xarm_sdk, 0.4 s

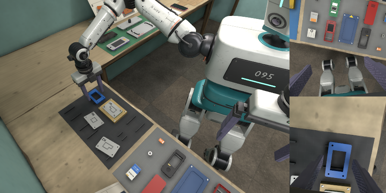R 228 -644 35, 0 -1 -100, -93 36 0, 70. L 373 -17 286, 0 0 -100, 0 -100 0, 128. Base. Camera 618 -199 681, -57 -24 -78, -38 92 0
right.set_servo_cartesian([228.1, -643.9, 34.9, -179.9, -0.3, -111.2])
right.set_gripper_position(466)
left.set_servo_cartesian([372.6, -16.9, 286.0, -180.0, 0.0, 0.0])
left.set_gripper_position(850)
base.move(0.0, 0.0, 0.0)

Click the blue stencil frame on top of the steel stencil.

right.set_servo_cartesian([228.4, -642.3, 22.6, -179.9, -0.3, -111.2])
left.set_servo_cartesian([372.4, -16.8, 286.0, -180.0, 0.0, 0.0])
base.move(-0.1, 0.1, 0.0)
